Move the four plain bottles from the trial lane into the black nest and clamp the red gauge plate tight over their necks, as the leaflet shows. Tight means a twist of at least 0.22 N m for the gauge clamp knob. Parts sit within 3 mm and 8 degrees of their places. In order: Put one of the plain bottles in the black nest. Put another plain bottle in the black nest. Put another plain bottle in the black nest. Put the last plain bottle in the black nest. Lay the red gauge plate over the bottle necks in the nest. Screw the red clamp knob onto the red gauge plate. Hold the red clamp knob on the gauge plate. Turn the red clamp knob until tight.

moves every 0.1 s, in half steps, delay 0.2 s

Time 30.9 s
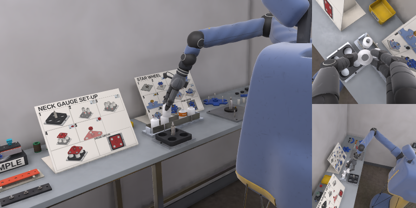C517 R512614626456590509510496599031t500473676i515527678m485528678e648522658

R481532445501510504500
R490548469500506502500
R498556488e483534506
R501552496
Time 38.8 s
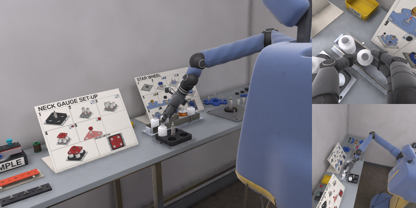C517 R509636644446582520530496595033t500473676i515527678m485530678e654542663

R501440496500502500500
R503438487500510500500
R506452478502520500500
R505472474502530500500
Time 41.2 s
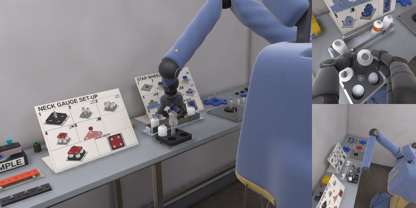C517 R519626620505578563600496497033t500473676i515527678m485529678e581484605

Re493502495
hold
R502498500
hold
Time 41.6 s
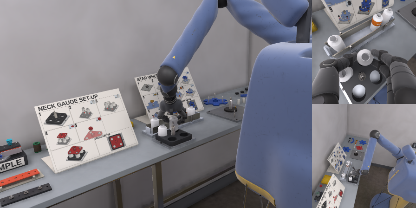C517 R519631619507578563600496495032t500473676i515527678m485529678e576483599

hold
R500498498502500500500
R500500498508500500500
R499502496510500500500
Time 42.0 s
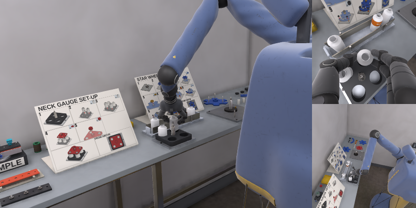C517 R519631619506578562600496495032t500473676i515527678m485529678e576483599

R501502494
R500504492
R500506492
R500506490
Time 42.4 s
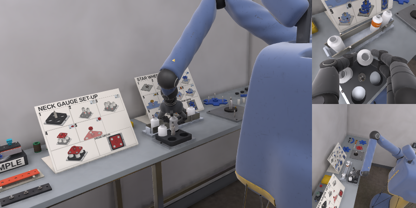C517 R519632619506575566600496495032t500473676i515527678m485529678e573484596

R500504490
R500506490
R498506492
R500506498496500501500
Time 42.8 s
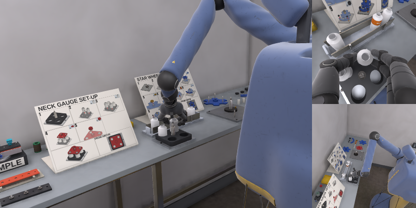C517 R519633618507575566600496495032t500473676i515527678m485529678e572485596

R501506504492500500500
R501506506490500500500
R501506506490500502500
R501506506490500502500
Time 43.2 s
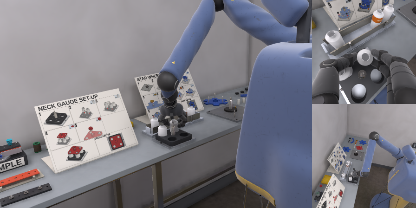C517 R519635618507577564600496495032t500473676i515527678m485529677e572486598

R501506506488500500500
R501506506490500500500
R501502504494500501500
hold
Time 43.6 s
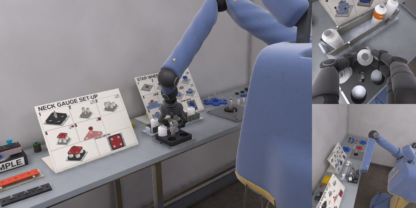C517 R519637619506582558600496495032t500473676i515527678m485529677e577487604

hold
hold
R500500498t500510497i500491498m500491498
Rt500504499i500497499m500497499
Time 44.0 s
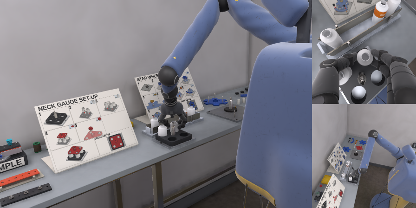C517 R519638620506583555600496495032t500473676i515527678m485529677e579487607

Rt500499500i500501500m500501500
R499492496t500498500i500502500m500502500
R500468498t500497500i500503500m500503500e508480490
R496442501t500496500i500504500m500504500
